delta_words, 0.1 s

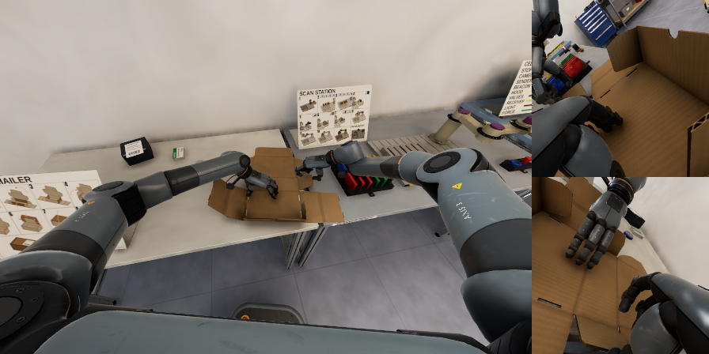R 189 617 527, -11 99 6, -93 -12 34, 28, tips 18 16 107, 27 77 109, 6 44 75, -13 40 67. L -18 650 451, 4 100 0, -100 4 3, 96, tips 17 13 122, 29 -104 124, 6 -107 125, -18 -107 121. Base. Head 4 50. Camera 666, 0 76 65, 100 0 0

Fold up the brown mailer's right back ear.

R right 15 down 23 tipaway 1 cw 1 tipleft 4 open 1t501499500i500500500m500500500r500500500 L left 1 down 10 near 1 tipnear 1 tipleft 1 close 9t500495502i501498500m500498500r500500500 B500500500
